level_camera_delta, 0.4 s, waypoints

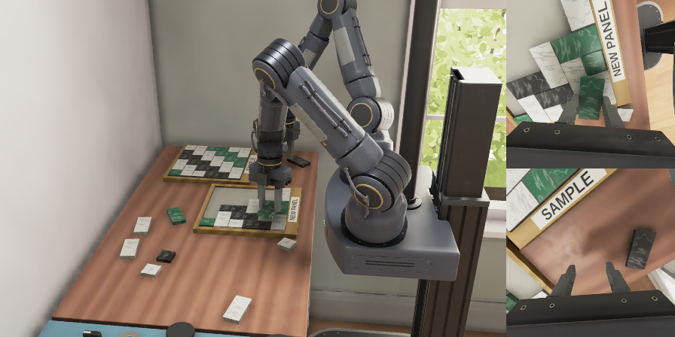R 90 806 1696, -1 100 -3, 63 3 78, 52. L 33 798 1372, -1 100 -8, 85 -3 -52, 39. Base. Camera 864, -1 44 90, 100 2 0

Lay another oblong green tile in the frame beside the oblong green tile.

R547513576503518499500 L490501576497572494492 B500500500
